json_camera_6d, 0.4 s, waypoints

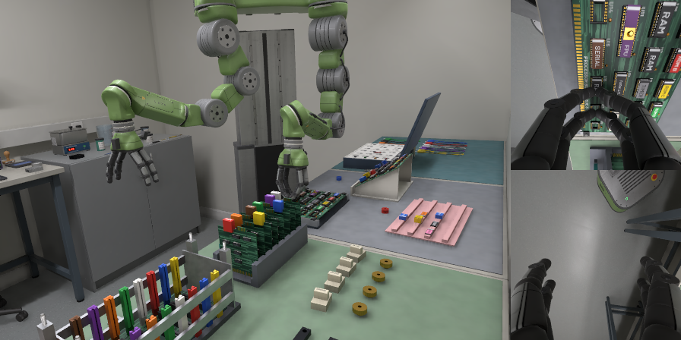R -381 27 1104, 6 96 26, 92 4 -39, 126, tips 18 -74 147, 18 74 147, -18 74 147, -18 -74 147. L 117 79 1143, -1 99 14, 83 9 -55, 0, tips 18 7 147, 18 -9 147, -18 -6 147, -18 7 147. Base. Camera 425, -6 -96 -26
{"right": {"position": [-0.381, 0.027, 1.104], "rotation": [0.383, -0.262, 0.886, 0.921, 0.043, -0.386], "gripper": 0.126, "thumb": [0.018, -0.074, 0.147], "index": [0.018, 0.074, 0.147], "middle": [-0.018, 0.074, 0.147], "ring": [-0.018, -0.074, 0.147]}, "left": {"position": [0.117, 0.079, 1.143], "rotation": [0.559, -0.105, 0.823, 0.829, 0.088, -0.552], "gripper": 0.000, "thumb": [0.018, 0.007, 0.147], "index": [0.018, -0.009, 0.147], "middle": [-0.018, -0.006, 0.147], "ring": [-0.018, 0.007, 0.147]}, "base": [0.000, 0.000, 0.000]}

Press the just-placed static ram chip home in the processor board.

{"right": {"position": [-0.381, 0.027, 1.104], "rotation": [0.383, -0.263, 0.885, 0.922, 0.044, -0.386], "gripper": 0.126, "thumb": [0.018, -0.074, 0.147], "index": [0.018, 0.074, 0.147], "middle": [-0.018, 0.074, 0.147], "ring": [-0.018, -0.074, 0.147]}, "left": {"position": [0.120, 0.095, 1.151], "rotation": [0.559, -0.110, 0.822, 0.829, 0.090, -0.551], "gripper": 0.000, "thumb": [0.018, 0.002, 0.144], "index": [0.018, -0.002, 0.143], "middle": [-0.018, 0.000, 0.143], "ring": [-0.018, -0.002, 0.144]}, "base": [0.000, 0.000, 0.000]}
